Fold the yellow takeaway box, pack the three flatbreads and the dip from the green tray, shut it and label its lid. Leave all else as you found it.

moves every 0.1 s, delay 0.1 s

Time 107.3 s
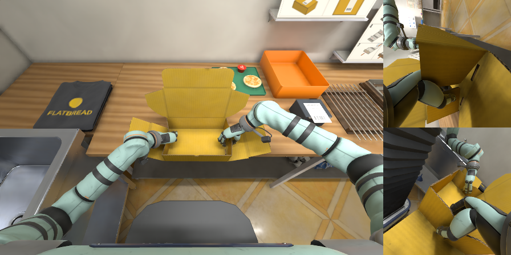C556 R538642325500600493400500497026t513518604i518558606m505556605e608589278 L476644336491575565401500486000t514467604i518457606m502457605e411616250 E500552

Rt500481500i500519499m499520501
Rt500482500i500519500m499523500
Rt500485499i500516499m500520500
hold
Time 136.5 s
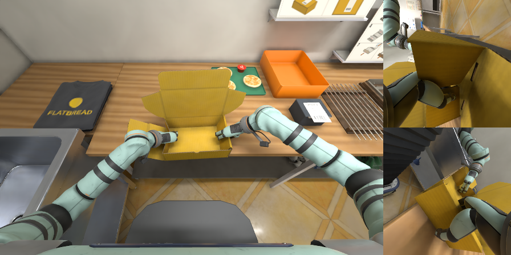C556 R537642333497596527400499492033t513519604i518566605m503564605e608596271 L476645337491575566401500488000t515466603i518457606m503459604e410616252 E500552

R500501501t500503500m501500500
Rt500503500
Rt500503500
Rt499503500
R500499500
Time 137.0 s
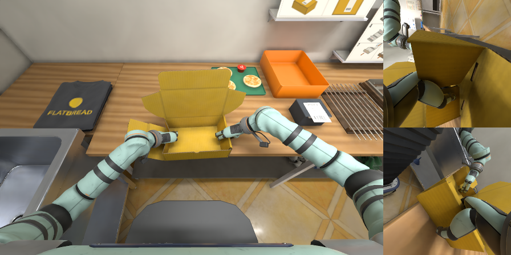C556 R537643334497596527400499492028t513524604i518566605m504565605e608596271 L476645337491575566401500488000t515466603i518457606m503459604e410616252 E500552

Rt500502500
Rt500502500
Rt500502500
R500498500t500502500
R500497500t500502500
Rt500502500m499500500
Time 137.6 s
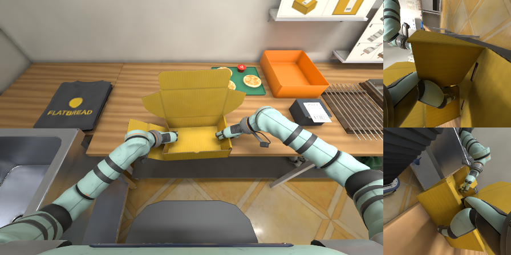C556 R538643333497596527400499493026t513527604i518566606m504566605e608595271 L477645337491575566401500488000t515466603i518457606m503459604e410616252 E500552

R499497500t500502500
Rt500502500
Rt500502500
Rt500502500
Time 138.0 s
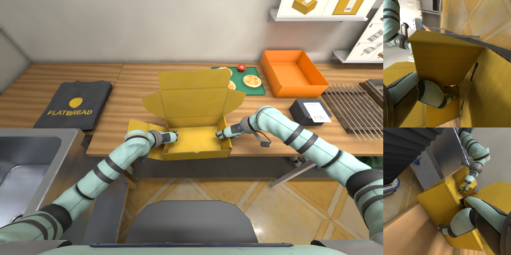C556 R538642333497596527400499492024t513530604i518567606m503566605e608595271 L476645337491575566401500488000t515466603i518457606m503459604e410616252 E500552

Rt500502500
Rt500502500
Rt500502500
Rt500502500
Rt499502500
Rt499502500
Rt500502500
Rt500503500
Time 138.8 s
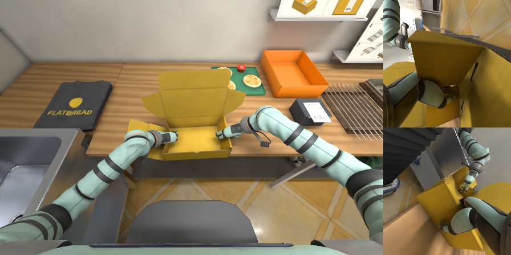C556 R538642333497596527400499492019t513534604i518567606m503566605e608595271 L476645337491575566401500488000t515466603i518457606m503459604e410616252 E500552

hold
Rt500503499i500497500m501498500
R497500500t502516493i499487498m501493499
R494502500499501499500t504528484i499478495m501488497
R493502500t505532479i499476493m500487496
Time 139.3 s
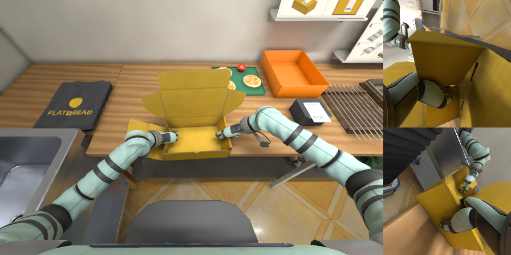C556 R537643333498597526400500493009t513538603i517558605m504560604e608595272 L476645337491575566401499488000t515466603i518457606m503460604e410616252 E500552

R492501500t505530479i500484494m500492497
Rt505531479i500485494m500494498
R494500500t505531480
Ri499485495
Rt505532479i499486495
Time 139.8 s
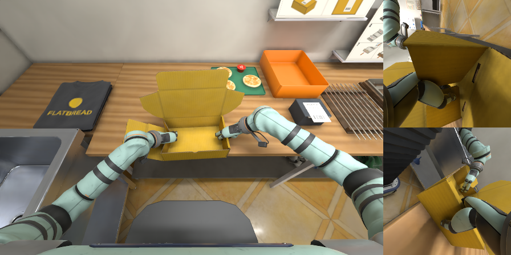C556 R536643333498597526400500493003t513539603i517555604m504556603e607596272 L476645337491574567401500487000t515467603i518457606m503460604e409616252 E500552

hold
Rt505531480
R495500501
hold
hold
R496499500
hold
R496498501
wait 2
R496498500
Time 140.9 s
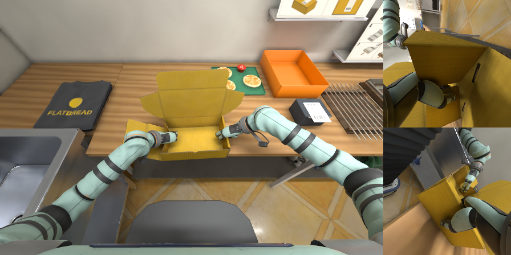C556 R537643333498597526400500493003t513540603i517556604m504556604e607595272 L476645337491574567401500487000t515467603i518457606m503460604e410616252 E500552

hold
Ri500485495m500493498
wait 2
R497498500 L497508500503501500500
L497507500504501500500
L496506501505501500500
L496505501506501500500
Rt504529480i500484494m500492496 L495505501506501500500
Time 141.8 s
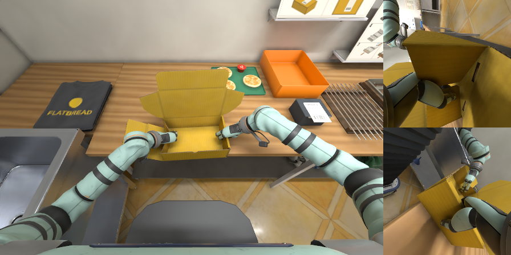C556 R537643333498597526400500493003t513541603i517556604m504557604e607595272 L475644337491572568401499487000t516466603i518457606m503460604e409616251 E500552

L495504501506501500500
L495504501506501499500
hold
hold
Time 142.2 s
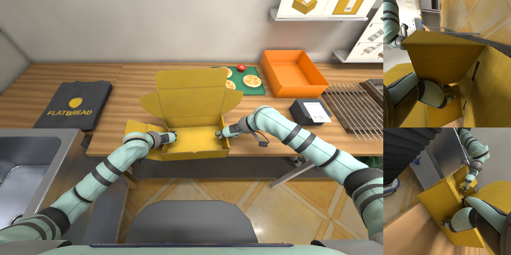C556 R536643333498597526400500493003t513541602i518557604m503557603e607595272 L475644337491571570401500487000t516466603i518457606m503460604e409616250 E500552

hold
R496499500t503522487i499487496m500493497
R495499500500499500500t502517491i500491497m500495498
R495499500t501513494i500494499m500496499
Rt501511495i500496499m500498499 L497505501505501500500
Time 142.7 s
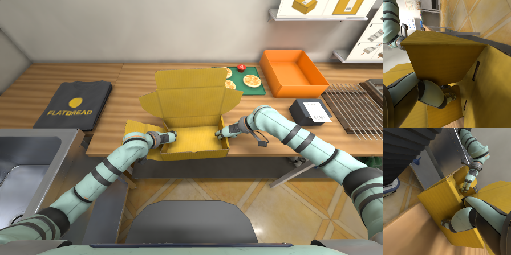C556 R536643334498597526400500493004t513540603i518556604m503557603e607595272 L475644337491571570401500487000t516466603i518457606m503460604e409616250 E500552

R496499500t500510496i500498500
R496500500t500509496i500499499m500499499
R496500499t500508497
R496500499t500508497i500501500m501500500
Rt501507497
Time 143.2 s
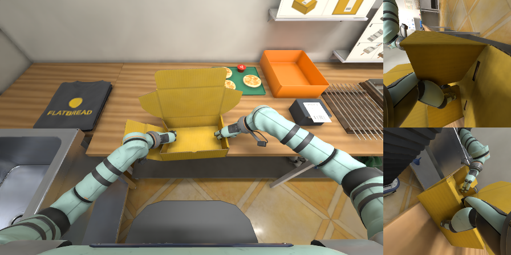C556 R535643334498597526400500493006t512538603i518557604m503557603e606596273 L475644338490571570401499487000t517466603i518457606m503460604e409616250 E500552

R496500500
hold
Rm499500500
hold
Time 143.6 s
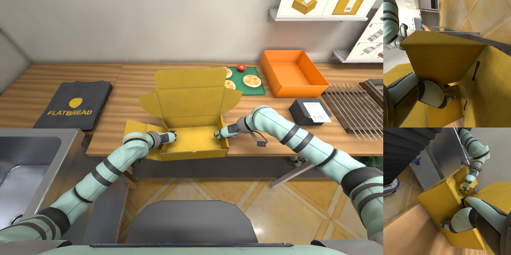C556 R535643334498597526400500493008t512537604i518558605m503558603e606596273 L475644338490571570401499487000t517466603i518457606m503460604e409616250 E500552

hold
R497502500
R498504500
R499506500t501508497
R499505500t502509497
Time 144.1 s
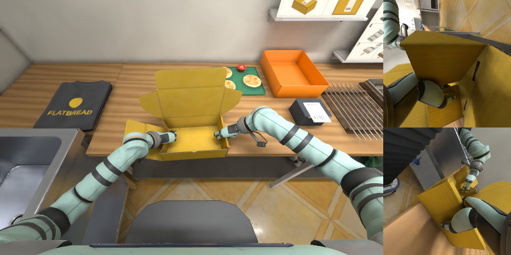C556 R535644334498597526400499493008t511538603i518558605m503558603e606596273 L475644338490571570401499487000t517466603i518457606m503460604e409616250 E500552

R498505500
R498506500
R499507500t502507497
R499507500
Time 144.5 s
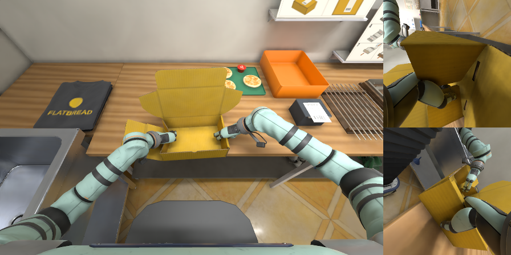C556 R535645334498597526400500493008t511537604i518558605m503558603e606597273 L475644338491571570401500487000t517466603i518457606m503460604e410616251 E500552

R499507500t502508497
R500507500t502510497i500498500m500501501
R500508500
R500508500
R500508500
R500509500
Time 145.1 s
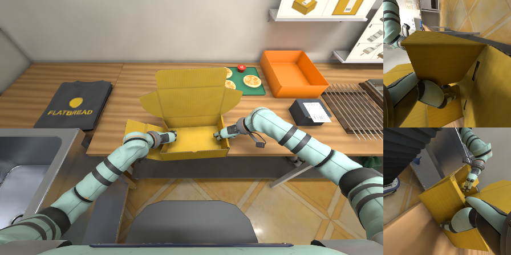C556 R535645334498597525400500493009t511536604i518557605m503559604e606597273 L475644338491571570401500487000t517466603i518457606m503460604e410616251 E500552

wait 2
R501509500t504519491i499493498m501497499
R503510500t506530482i499485494m501492497
Rt507534478i499482493m501491497
Rt507535478i500481493m500491498
R503511500m500492498
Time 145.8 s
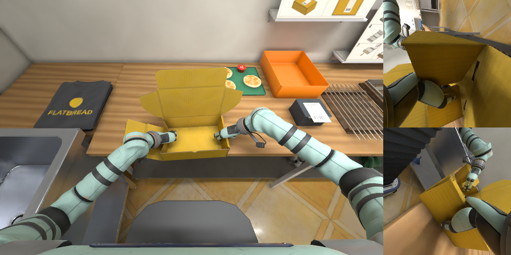C556 R536645334499597525400501494005t511538604i517555604m504556603e606597273 L475644338491571570401500487000t517466603i518457606m503460604e410616251 E500552

hold
hold
hold
hold
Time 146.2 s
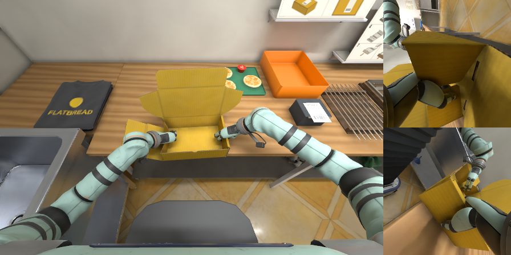C556 R536645334500597525400501494003t511538604i519553604m504554604e607597273 L475644338491571570401500487000t517466603i518457606m503460604e410616251 E500552

hold
hold
R502511500
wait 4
R503512500t506529483i498488495m500496498
R503513500t505525487i499491497m500498499
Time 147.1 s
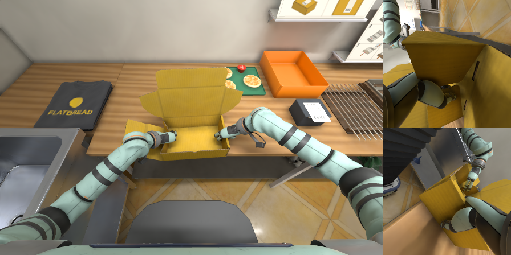C556 R536645334500597525400501494003t511538604i519553604m504554604e606597273 L475644338491571570401500487000t517466603i518457606m503460604e410616251 E500552

R503514500t504522490i499493498m500499500
Rt504519491i500495498
R504515500t504518492i500496499m499500500
Rt504517493
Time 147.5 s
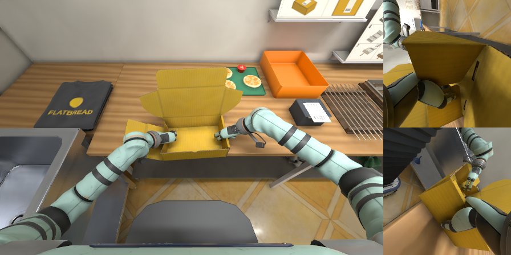C556 R536646334500597525400501494004t511538604i518554604m503555604e607597274 L475644338491571570401500487000t517466603i518457606m503460604e410616251 E500552

Rt504516494i500497500
Rt504515494m501500500
Ri500497499m501500500
R503515501t504514494
Ri500498499
Rm500501500
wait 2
Rt503514495
hold
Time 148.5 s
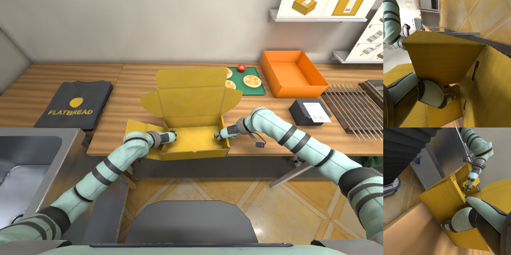C556 R536646334500597525400501494006t511537604i518554604m504557604e606597274 L475644338491571570401500487000t517466603i518457606m503460604e410616252 E500552

hold
L501500502500500500500
hold
hold
hold
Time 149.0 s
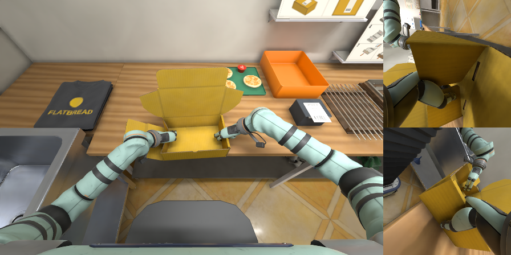C556 R536646334499597525400501494006t511537604i518554604m504557604e607597274 L476644338490572568401499487000t516466603i518457606m503460604e411616252 E500552

hold
L501500502500500500500
hold
hold
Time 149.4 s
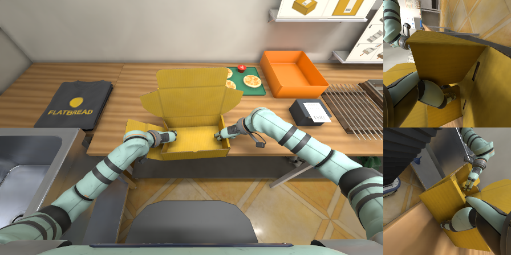C556 R536646334499597525400501494006t511537604i518554604m504557604e607597274 L475644338490573568401499486000t516466603i518457606m503460604e411616252 E500552

hold
Rt503511496 Lt501473486i497521489m501508495
Rt501504499i500499500 L501504502503501500500t500489496i499509497m501503498
Rt500499500i500501500 L500506502506501499500t500501500i500499500m499500500
Rt500499500i500502500m500502500 L500506502506501500500t500501500i500499500m498499500
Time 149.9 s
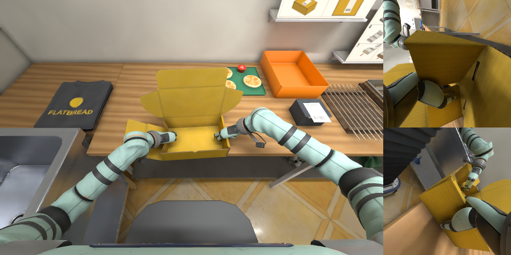C556 R536646334499597525400501494008t511535605i518554604m504557604e607597274 L476644338491571570401500487000t517468604i519455606m504459604e411616251 E500552

Rt500499499i500503500m500503500 Lt499501500i499499500m499498500
R505514501t500499499i500503500m500503500 L500506501503501500500t499501499i500496500m500497500
Rt500495499i500506500m500506500 Lt498503499i500493500m499493500
Rt501483499i500511501m500510501 Lt497510500i500484498m500486501
